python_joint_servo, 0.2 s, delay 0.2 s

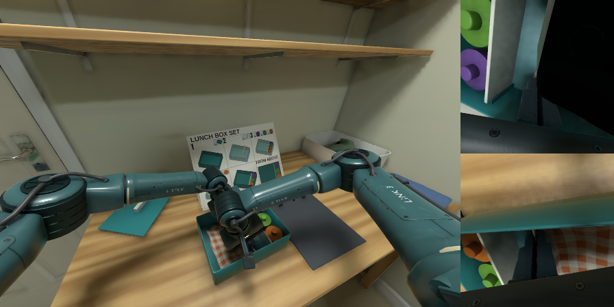R joints 85 32 -104 119 -106 97 -100, 361 -153 30, 6 -34 -94, -15 93 -34, 3. L joints 88 0 -106 75 -86 54 84, 466 -136 32, 7 -34 -94, -16 92 -34, 3. Torso joints 330. Base. Camera 117 -23 503, 84 -22 -49, -26 -97 0
right.servo_j([1.476, 0.553, -1.814, 2.069, -1.854, 1.696, -1.754])
right.gripper.move(0.003)
left.servo_j([1.536, -0.004, -1.849, 1.310, -1.504, 0.942, 1.475])
left.gripper.move(0.003)
torso.move(0.330)
base.move(0.000, 0.000, 0.000)

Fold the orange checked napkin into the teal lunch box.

right.servo_j([1.476, 0.557, -1.815, 2.071, -1.856, 1.694, -1.756])
right.gripper.move(0.020)
left.servo_j([1.537, -0.007, -1.849, 1.309, -1.504, 0.943, 1.477])
left.gripper.move(0.020)
